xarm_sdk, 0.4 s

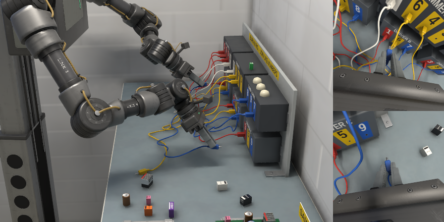R 614 -191 86, 60 -15 -79, -8 -99 13, 13. L 563 175 159, 74 16 -66, 40 -89 23, 13. Base. Camera 614 -1563 813, -10 91 -41, 99 10 -2
right.set_servo_cartesian([613.5, -191.2, 86.0, 170.9, -36.9, 1.0])
right.set_gripper_position(100)
left.set_servo_cartesian([562.6, 174.8, 159.1, 161.0, -46.0, 37.9])
left.set_gripper_position(100)
base.move(0.0, 0.0, 0.0)

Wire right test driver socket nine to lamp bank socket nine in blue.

right.set_servo_cartesian([660.9, -154.3, 55.5, 167.8, -35.3, 13.8])
right.set_gripper_position(0)
left.set_servo_cartesian([563.6, 151.1, 163.6, 152.8, -46.2, 37.8])
left.set_gripper_position(0)
base.move(-0.2, 0.0, 0.0)
